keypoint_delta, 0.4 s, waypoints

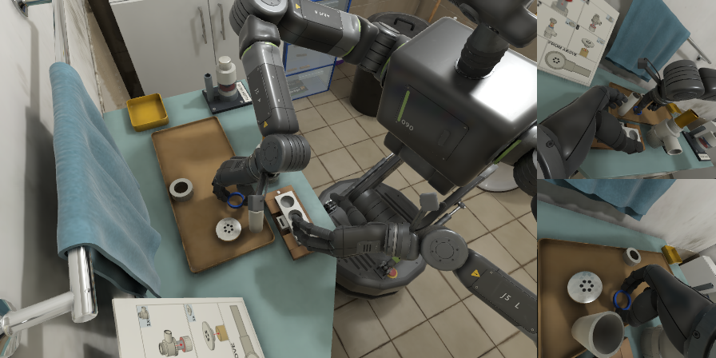R -58 602 359, 0 100 1, -95 0 33, 35, tips 15 19 124, 24 69 125, 7 70 126, -10 40 63, -21 39 57. L 117 518 285, -54 34 77, 82 0 57, 85, tips 15 3 124, 21 -96 126, 4 -97 126, -13 -97 122, -28 -97 106. Base. Camera 1392, 3 82 57, 100 -4 0

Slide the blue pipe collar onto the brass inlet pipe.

R501404501488500506514500493t501507499i500496500m500497499r500500497l500501497 L501500500499500500499499500t500501500i500499500m500500500r500500500l500500500 B500500500
